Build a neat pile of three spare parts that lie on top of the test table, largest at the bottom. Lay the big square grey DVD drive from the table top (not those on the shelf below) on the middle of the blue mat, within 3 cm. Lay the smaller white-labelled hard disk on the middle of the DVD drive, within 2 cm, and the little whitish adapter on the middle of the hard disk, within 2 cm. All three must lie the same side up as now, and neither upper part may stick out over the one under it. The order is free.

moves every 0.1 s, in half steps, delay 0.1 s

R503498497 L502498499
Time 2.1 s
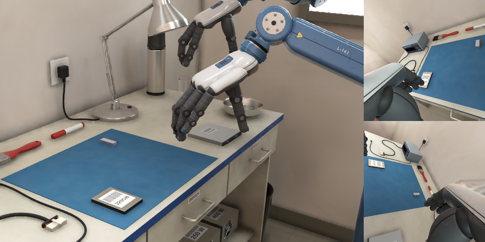C521 R525576596501600500403501477136t521485675i530648677m506649678r482650673l460647646e626524689 L520596504500600500597500524137t521515675i530352677m506351678r482350673l460353646e652564472

R509504498500498500500 L505498490e496500480
R516514497500494500500 L509496476e492496446
R526528493501488502500 L513494457e499492432
R533538492500482503500 L516492439e511490440
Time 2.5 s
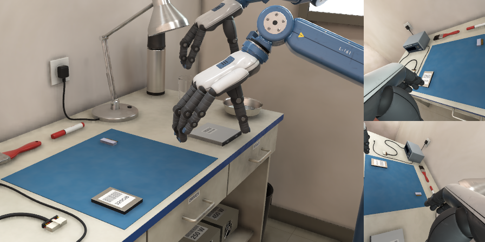C521 R527579596501600500404501474136t521485675i530648677m506649678r482650673l460647646e627524689 L521595500500600499597500524137t521515675i530352677m506351678r482350673l460353646e651563467

R534550494498478501500 L519490425e521488445
R533558495498472501500 L523488414e528484438
R526562496498470501500 L525490407e531480433
R519562497497470503500 L524490402e532478430
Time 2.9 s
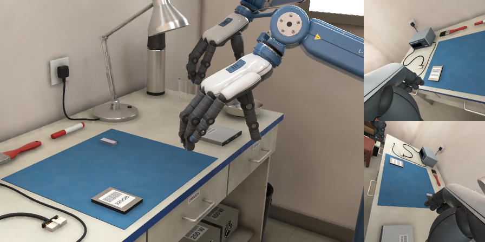C521 R534590595499600501410500456136t521484675i530648677m506649678r482650673l460647646e629517694 L525594484500600500597500524137t521515675i530352677m506351678r482350673l460353646e656560453

R511562498497470503500 L524490402e530474431
R507562499498470501500 L525488404
R500562500497470500500 L525488404
R497564503496470501500 L524488402
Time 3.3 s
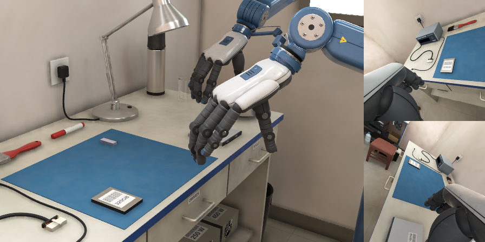C521 R536603594498600500421499439136t521484675i530649677m506649678r482650673l460647646e622511700 L530592465500600500597500524137t521515675i530352677m506351678r482350673l460353646e664555438

R495564504496470501500 L523490408
R494564502496474501500 L521490415
R493558504496480501500 L519492428
R495550504498486501500 L517492440
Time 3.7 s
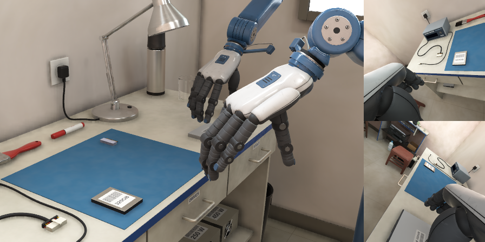C521 R535619594498600498438497421136t521484675i530649677m506649678r482650673l460647646e607508702 L535589443500600500597500524137t521515675i530352677m506351678r482350673l460353646e671546424

R497538503498492501500 L513494457
R498526501 L509496471
R498514501 L507496483
L505498493
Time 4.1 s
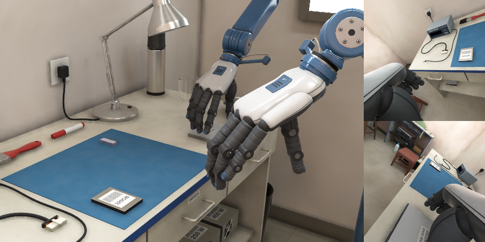C521 R534627595497600497443496418136t521484675i530649677m506649678r482650673l460647646e601510701 L537589435500600500597500524137t521515675i530352677m506351678r482350673l460353646e675541418

hold
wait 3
L503498500
R504496499
L504498499
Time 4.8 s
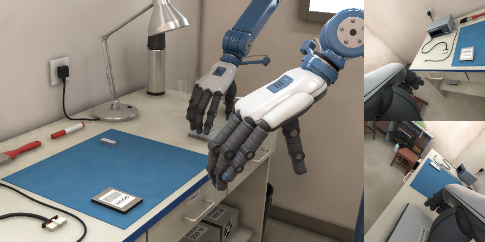C521 R534627595497600497443496418136t521484675i530649677m506649678r482650673l460647646e601510701 L537588434500600500597500524137t521515675i530352677m506351678r482350673l460353646e675541418

hold
hold
hold
R503502500
R503506500
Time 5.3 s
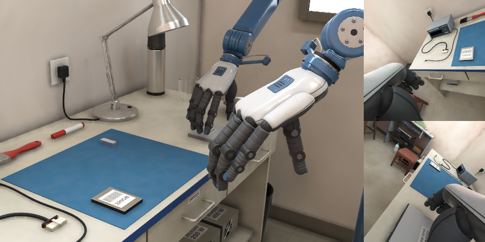C521 R534627595497600497443496418136t521484675i530649677m506649678r482650673l460647646e602510701 L537588434500600500597500524137t521515675i530352677m506351678r482350673l460353646e675541418

R501508502
R503508503
R503508503499500498500
R503508500
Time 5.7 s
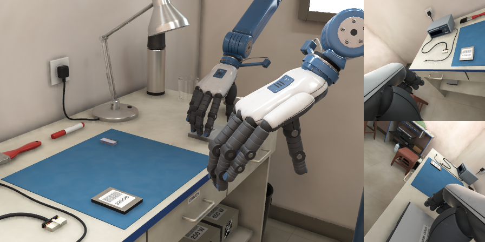C521 R534630595498600497443496418136t521484675i530649677m506649678r482650673l460647646e602511700 L537588434500600500597500524137t521515675i530352677m506351678r482350673l460353646e675541418

R500506500500500500500
R502508499
R502508499
R502508499
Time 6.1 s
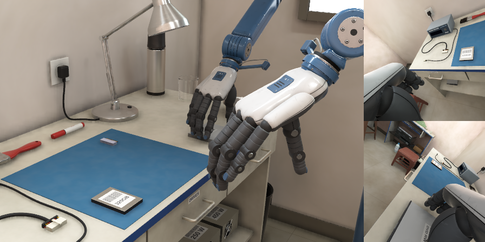C521 R534632595498600497443496418136t521484675i530649677m506649678r482650673l460647646e601512700 L537588434500600500597500524137t521515675i530352677m506351678r482350673l460353646e675541418

R501508502
R503508500
R503508500
R502508499
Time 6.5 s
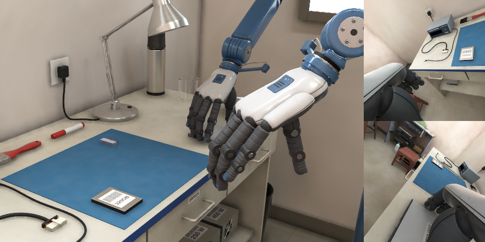C521 R534634595498600497443496418136t521484675i530649677m506649678r482650673l460647646e601513699 L537588434500600500597500524137t521515675i530352677m506351678r482350673l460353646e675541418

R500508500
R503496500
hold
hold
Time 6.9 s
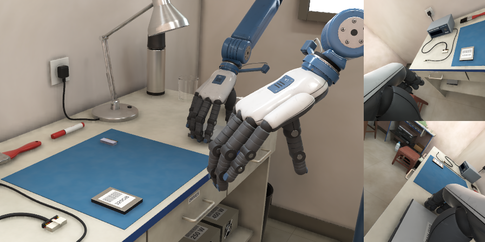C521 R534634595499600497443497418136t521484675i530649677m506649678r482650673l460647646e601513698 L537589434500600500597500524137t521515675i530352677m506351678r482350673l460353646e675541418

R501500502
hold
hold
R502494499502500499500t500503501i500498501m500498500r500498500l500498501
R502490499504500499500t500506501i500495501m500494500r500494500l500496502
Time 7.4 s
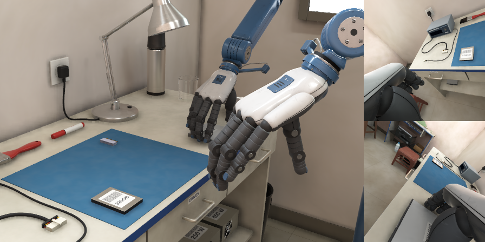C521 R534634595498600497443497418136t522484675i530649677m506649678r482650673l460647646e601513699 L537588434500600500597500524137t521515675i530352677m506351678r482350673l460353646e675541418

R500486497506500498500t500509501i500492501m500491500r500491500l500494503
R502486499505500496500t500509500i500492499m500490500r500490500l500494503
Rt500509500i500508498m500490500r500490500
Rt499510500m500490500r500490500l500497502
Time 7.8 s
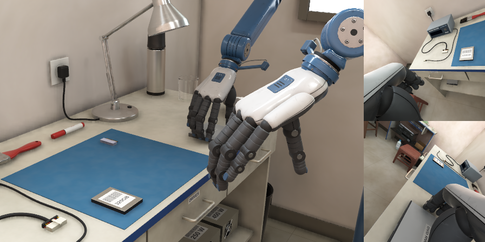C521 R534632595501600501443501418123t522494676i530637680m506640678r482640673l460640649e600513699 L537588434500600500597500524137t521515675i530352677m506351678r482350673l460353646e675541418

Rt500501500m500490500r500490500l500496502
Rt500507501i500495501m500499500r500501500l501497501
Rt500508501i500494501m500500501
Rt500509501i500496500m500501500r500504500l500499500
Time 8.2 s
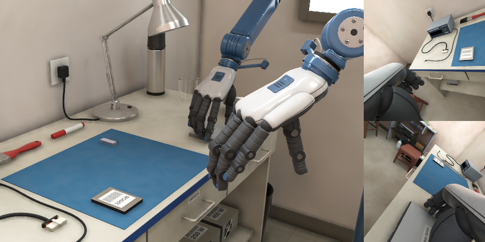C521 R534632595501600501443501418116t521499676i530643679m506631678r482629673l460635652e600513699 L537588434500600500597500524137t521515675i530352677m506351678r482350673l460353646e675541418

Rt500505501
R502500499t500503500
hold
R500498500
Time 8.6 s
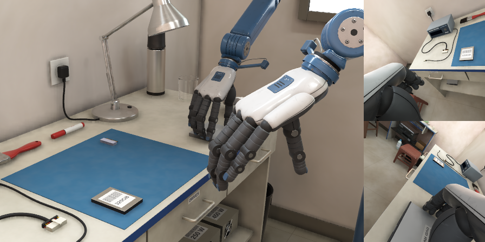C521 R534631595501600501443501418107t521505677i529634681m506632678r482633673l461634652e600513699 L537588434500600500597500524137t521515675i530352677m506351678r482350673l460353646e675541418

Rm500499500r500499500l500500501
Rt500503500
Rt500504500i500504498
Rt500505500m500499500
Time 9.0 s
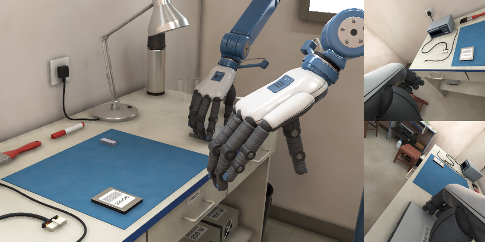C521 R534631595501600501443501418105t521506677i529633681m506632678r482633673l460634652e600513699 L537588434500600500597500524137t521515675i530352677m506351678r482350673l460353646e675541418

Rt500506500i500503498m500498500
Rt500507500i500503498
Rt500508500i500502498
Rt500509500m500498500
Rt500509501i500499499
R503500500t500509501
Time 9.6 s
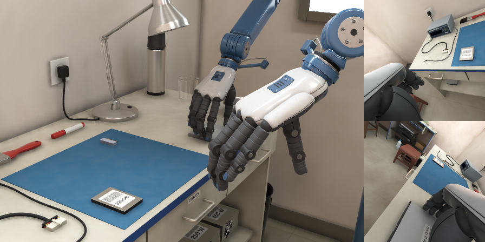C521 R534631595501600500443501418104t521508677i529635680m506631678r482633673l460634652e600512699 L537588434500600500597500524137t521515675i530352677m506351678r482350673l460353646e675541418

Rt500509500i500498500m500497500
Rt500510500i500497500
R503500500498500501500t500511500m500496500
Rt500512500i500497501m500495500
Rt501512500i500497501
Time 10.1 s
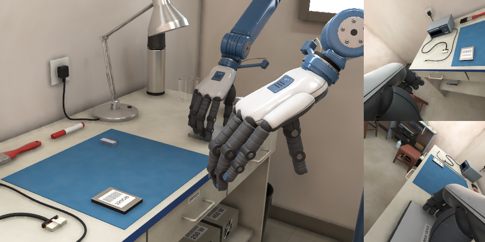C521 R534631595500600500442500418101t521511677i529634679m506632678r482633673l460634652e600512699 L537588434500600500597500524137t521515675i530352677m506351678r482350673l460353646e675541418

R502500499t501513500i500497501
Rt501514500i500496501m500494500
Rt501515500m500493500
Rt500516500i500495501
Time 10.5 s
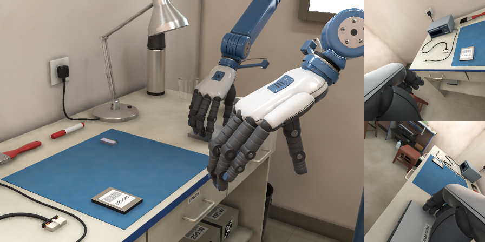C521 R534631595500600500443500418100t522511677i529633680m506633678r482633673l460634652e600512699 L537588434500600500597500524137t521515675i530352677m506351678r482350673l460353646e675541418

Rt500517499
Rt501517499i500495500m500491499
R503498500t501518498i500495500
R502484499t501519499i500495501
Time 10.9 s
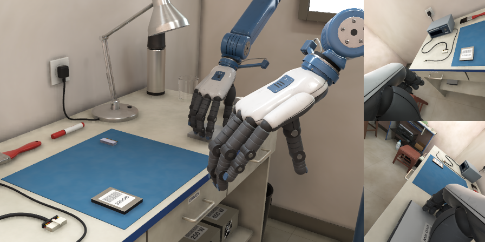C521 R534631595500600500443500418098t522513678i529631680m506634678r482633673l460634652e600512699 L537588434500600500597500524137t521515675i530352677m506351678r482350673l460353646e675541418

R500468497t500519499i500496501
R494448490500504500500t500519499i500495501m500488500
R483436480500512500500t500519498i500497500m500486500
R464436462500522500500t500519498
